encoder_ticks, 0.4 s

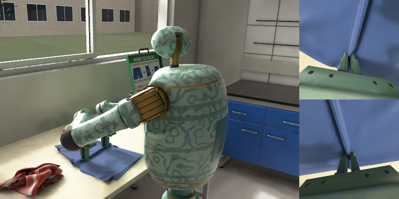R joints 56 20 -63 88 92 -120 8, 475 -92 19, 0 0 -100, 100 -1 0, 10. L joints 66 20 -78 86 95 -107 7, 479 73 18, 1 -1 -100, -100 1 -1, 10. Torso joints 339. Base. Camera -371 1091 684, 43 -86 -27, -89 -45 3
2680,2270,1330,3052,3095,685,2142,10,2795,2272,1164,3024,3127,831,2125,10,339,0,0,2048

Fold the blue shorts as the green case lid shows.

2727,2283,1321,3087,3175,634,2203,5,2840,2282,1162,3057,3194,782,2172,5,339,0,0,2048
